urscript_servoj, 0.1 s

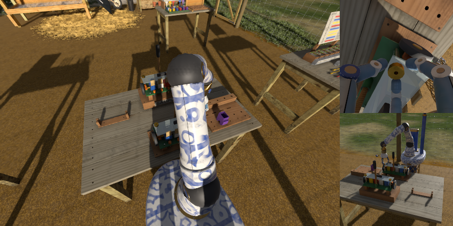R joints -1 34 -41 106 28 51 130, 447 -226 160, 0 1 -100, -100 6 0, 34, tips 0 -25 147, 22 13 147, -22 12 147. Torso joints 586. Base. Camera 12 123 785, 60 -23 -77, -36 -93 0
servoj([-0.0148, 0.5890, -0.7121, 1.8459, 0.4935, 0.8927, 2.2707])
rq_move(193)
set_thumb([0.000, -0.025, 0.147])
set_index([0.022, 0.013, 0.147])
set_middle([-0.022, 0.012, 0.147])
set_torso([0.586])
set_base([0.000, 0.000, 0.0000])

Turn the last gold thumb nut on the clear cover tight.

servoj([0.0736, 0.5480, -0.5897, 1.8499, 0.4031, 0.8612, 1.8187])
set_thumb([0.000, -0.025, 0.146])
set_base([0.000, 0.000, 0.0001])
